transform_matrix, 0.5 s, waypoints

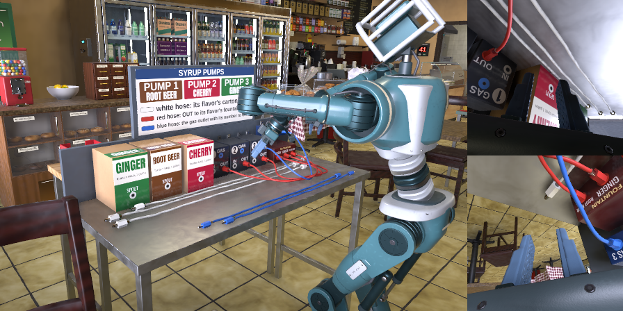R 519 -245 970, 42 -40 -82, 70 71 1, 28. L 487 189 945, 42 39 -82, -70 72 -2, 28. Base. Camera -480 1197 1326, 71 -65 -27, -68 -74 2
right matrix: -0.578 0.702 0.416 0.519 0.578 0.712 -0.399 -0.245 -0.576 0.010 -0.817 0.970; gripper: 0.028
left matrix: -0.581 -0.697 0.420 0.487 -0.581 0.716 0.386 0.189 -0.570 -0.020 -0.821 0.945; gripper: 0.028
base: 0.000 0.000 0.000

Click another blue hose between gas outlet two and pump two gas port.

right matrix: -0.193 0.970 0.147 0.401 0.796 0.243 -0.555 -0.234 -0.574 0.010 -0.819 0.937
left matrix: -0.204 -0.965 0.164 0.379 -0.796 0.261 0.546 0.361 -0.570 -0.019 -0.821 0.933
